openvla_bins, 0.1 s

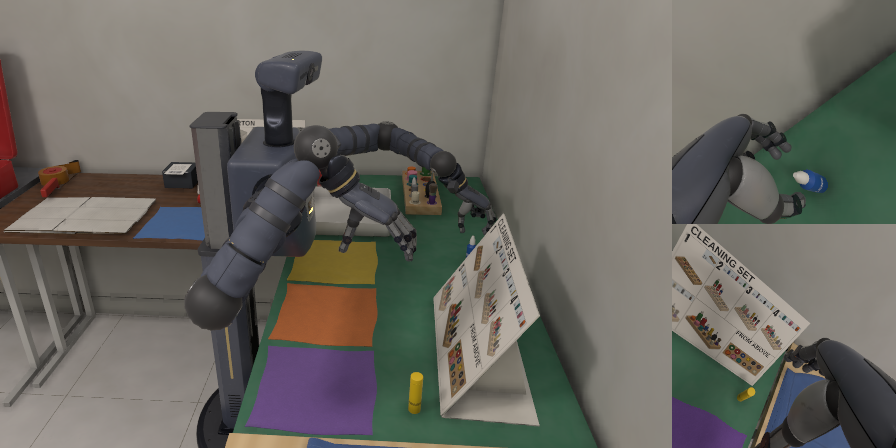R 73 43 997, 0 89 45, 100 3 -7, 96, tips 15 -12 123, 21 106 124, 4 106 125, -13 107 122, -28 104 102. L 405 15 1597, 0 89 45, -100 -3 7, 49, tips 15 -15 125, 23 -79 126, 6 -78 125, -10 -40 66, -21 -39 59. Base. Camera 842, -1 -89 -45

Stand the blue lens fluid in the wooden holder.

128 128 128 128 128 128 255 128 128 128 128 128 128 128 128 128 128 128 128 128 128 128 129 135 132 128 128 128 130 128 128 128 128 128 128 128 128 128 128 128 128 128 128 128 128 128 128
